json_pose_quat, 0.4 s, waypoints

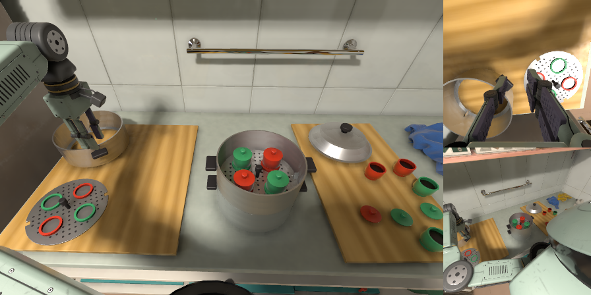R 713 288 179, -1 -1 -100, -96 27 0, 32. Base. Camera 238 -10 559, 72 -9 -69, -12 -99 0
{"arm": {"position": [0.713, 0.288, 0.179], "rotation": [0.004, 0.606, -0.796, 0.001], "gripper": 0.032}, "base": [0.000, 0.000, 0.000]}

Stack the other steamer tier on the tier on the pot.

{"arm": {"position": [0.757, 0.392, 0.147], "rotation": [0.002, 0.660, -0.751, -0.001]}}
